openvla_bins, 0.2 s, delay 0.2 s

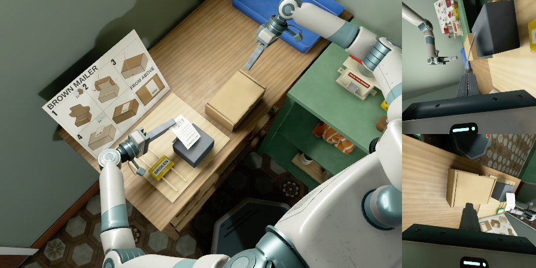R 181 -259 1229, -43 62 65, -49 44 -75, 0. L -107 -39 1166, 74 -51 45, -22 44 87, 0. Base. Camera 2069, 1 -36 -93

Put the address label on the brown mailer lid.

128 128 128 128 128 128 0 157 108 137 131 126 129 0 128 128 128
